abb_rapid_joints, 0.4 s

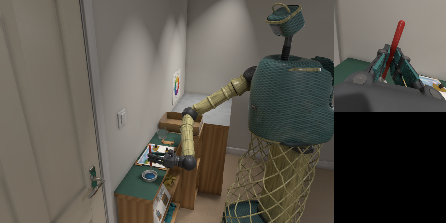R joints 54 20 91 92 -32 104 100, 827 -36 144, 87 -50 0, -50 -87 0, 13. Torso joints 795. Camera 1033 1161 944, -23 -89 -38, -97 24 1
MoveAbsJ [53.6,20.1,91.1,92.1,-32.4,104.4,99.8], vmax, fine, tool0;
g_MoveTo 12.7;
Set_torso [794.6];

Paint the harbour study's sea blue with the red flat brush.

MoveAbsJ [53.8,20.5,91.3,92.8,-32.4,104.6,99.8], vmax, fine, tool0;
g_MoveTo 0.0;
